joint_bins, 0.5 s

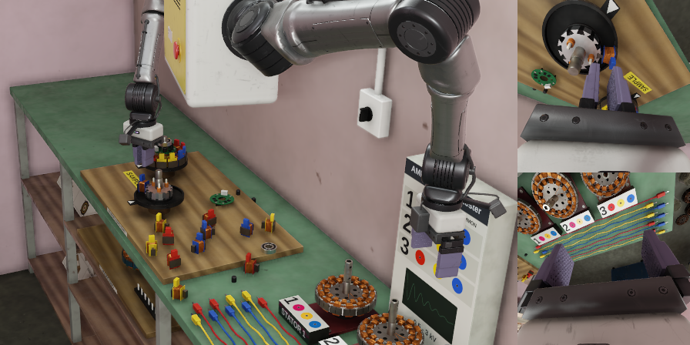R joints -43 121 -12 126 72 -30 56, 302 -446 1134, 0 0 -100, 0 -100 0, 94. L joints -48 81 -62 116 -35 -38 159, -101 442 960, 1 -1 -100, -71 71 -1, 14. Torso joints 618. Base. Camera -350 -1648 1893, 24 88 -42, 97 -24 4

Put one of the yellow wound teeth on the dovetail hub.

127 128 129 128 127 128 129 255 157 86 117 136 173 93 91 61 129 128 128 128
